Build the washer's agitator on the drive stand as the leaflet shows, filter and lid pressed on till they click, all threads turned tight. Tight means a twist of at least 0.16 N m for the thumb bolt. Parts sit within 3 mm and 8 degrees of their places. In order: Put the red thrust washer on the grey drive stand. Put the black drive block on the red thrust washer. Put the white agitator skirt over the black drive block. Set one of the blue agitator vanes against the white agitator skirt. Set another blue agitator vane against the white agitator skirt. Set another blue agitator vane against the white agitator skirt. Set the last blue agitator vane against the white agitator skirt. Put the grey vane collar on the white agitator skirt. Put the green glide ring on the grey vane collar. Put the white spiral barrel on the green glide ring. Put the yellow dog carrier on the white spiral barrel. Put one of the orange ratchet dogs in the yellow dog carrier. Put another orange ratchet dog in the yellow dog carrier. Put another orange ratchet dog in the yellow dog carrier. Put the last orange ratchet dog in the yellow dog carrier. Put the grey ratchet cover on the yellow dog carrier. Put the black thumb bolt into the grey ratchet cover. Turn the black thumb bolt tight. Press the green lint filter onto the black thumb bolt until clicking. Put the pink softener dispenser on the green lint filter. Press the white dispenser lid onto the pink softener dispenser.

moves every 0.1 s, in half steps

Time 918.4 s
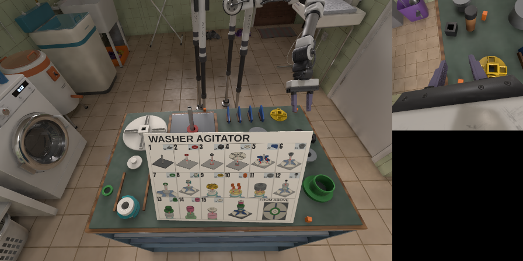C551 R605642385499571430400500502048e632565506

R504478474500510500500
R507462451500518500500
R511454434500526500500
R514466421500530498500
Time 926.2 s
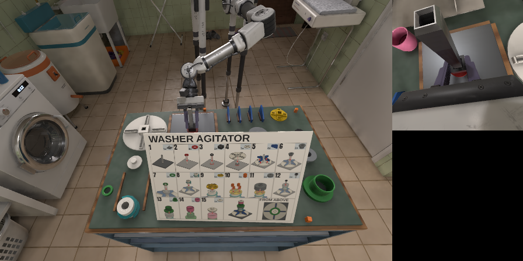C551 R488645373499570429400501502031e566575449

hold
R500502500502500500512
hold
hold
hold
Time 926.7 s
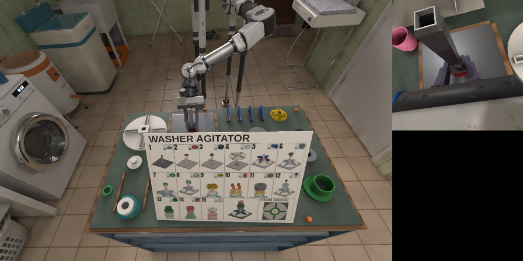C551 R488645373499571429400501502031e566575449

hold
R500500500
R501496504
R500490510
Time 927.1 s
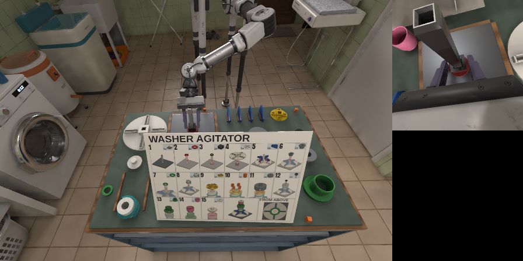C551 R488645373499571429400501502043e566575449

R501480520
R497470532
R490462544500494500500
R477462551500488500500
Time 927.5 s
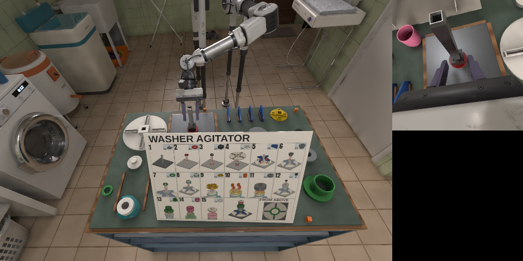C551 R487638380501571429400501499043e568571450

R463470558500484500516
R448480564502482500500e445486493
R440492568502482500500e432494492
R435502570500484500500e426502493
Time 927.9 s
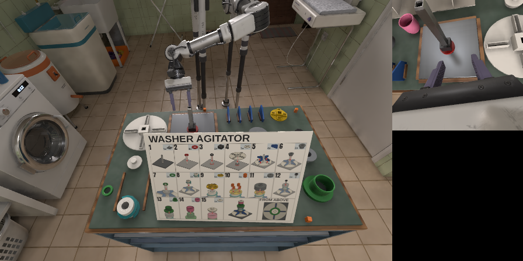C551 R476635393510571430401501487059e558569449

R436514567500488500500
R439522562500492500500
R451526551502496500500
R466522537502498500500
